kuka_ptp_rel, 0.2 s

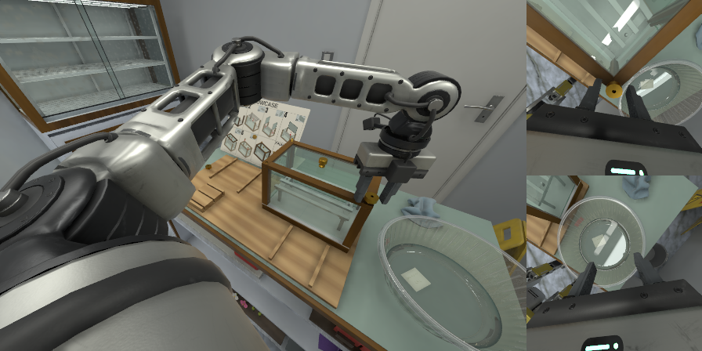R joints 96 37 -82 79 -83 85 -16, 552 -153 270, 16 26 -95, 86 -51 0, 67. L joints 106 30 -102 93 -76 86 103, 464 109 229, 0 0 -100, 67 -74 0, 44. Torso joints 469. Base. Head 47 39. Camera 98 63 514, 53 57 -63, 74 -68 0

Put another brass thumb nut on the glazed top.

R: PTP_REL {A1 0.01, A2 0.05, A3 0.01, A4 0.12, A5 -0.01, A6 0.00, A7 0.06}
L: PTP_REL {A1 2.19, A2 0.94, A3 1.26, A4 -0.21, A5 1.81, A6 2.61, A7 -0.37}
